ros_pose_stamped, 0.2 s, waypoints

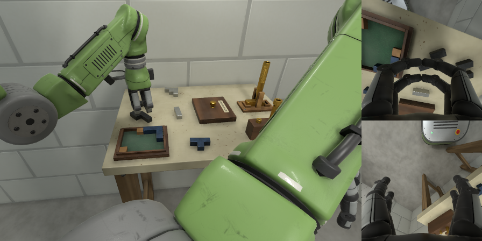R 393 -236 106, 0 0 -100, 0 100 0, 126, tips 18 -74 147, 18 74 147, -18 74 147, -18 -74 147. L 428 218 48, 0 0 -100, 45 89 0, 0, tips 19 7 131, 18 -7 131, -18 -7 132, -18 6 131. Base. Camera 112 -220 383, 62 53 -58, 65 -76 0
right_pose: {position: {x: 0.3935, y: -0.2360, z: 0.1063}, orientation: {x: 0.000, y: -1.000, z: 0.000, w: 0.001}}
right_gripper: {position: 0.1261}
right_thumb: {thumb_x: 0.0184, thumb_y: -0.0738, thumb_z: 0.1467}
right_index: {index_x: 0.0184, index_y: 0.0736, index_z: 0.1467}
right_middle: {middle_x: -0.0184, middle_y: 0.0736, middle_z: 0.1467}
right_ring: {ring_x: -0.0184, ring_y: -0.0736, ring_z: 0.1467}
left_pose: {position: {x: 0.4283, y: 0.2182, z: 0.0477}, orientation: {x: -0.231, y: -0.973, z: 0.000, w: 0.000}}
left_gripper: {position: 0.0000}
left_thumb: {thumb_x: 0.0186, thumb_y: 0.0067, thumb_z: 0.1309}
left_index: {index_x: 0.0184, index_y: -0.0070, index_z: 0.1312}
left_middle: {middle_x: -0.0184, middle_y: -0.0070, middle_z: 0.1315}
left_ring: {ring_x: -0.0184, ring_y: 0.0062, ring_z: 0.1311}
base: {forward: 0.0000, left: 0.0000, turn_left: 0.000}

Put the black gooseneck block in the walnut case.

right_pose: {position: {x: 0.3935, y: -0.2361, z: 0.1063}, orientation: {x: 0.000, y: -1.000, z: 0.000, w: 0.001}}
left_pose: {position: {x: 0.4293, y: 0.2192, z: 0.0482}, orientation: {x: -0.244, y: -0.970, z: 0.000, w: 0.001}}
left_gripper: {position: 0.0102}
left_thumb: {thumb_x: 0.0186, thumb_y: 0.0157, thumb_z: 0.1309}
left_index: {index_x: 0.0184, index_y: -0.0150, index_z: 0.1303}
left_middle: {middle_x: -0.0184, middle_y: -0.0150, middle_z: 0.1305}
left_ring: {ring_x: -0.0184, ring_y: 0.0152, ring_z: 0.1301}
